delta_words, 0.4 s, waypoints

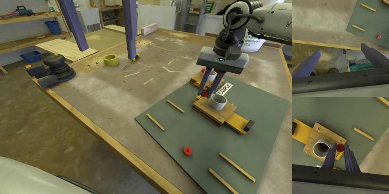R 236 309 346, 0 100 -1, -87 0 49, 23. L -98 110 286, 0 100 0, 94 0 -33, 128. Base. Camera 1299, 0 69 72, 100 0 0

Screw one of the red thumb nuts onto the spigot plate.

R right 2 down 22 away 6 tipaway 1 close 23 L right 1 B500500501
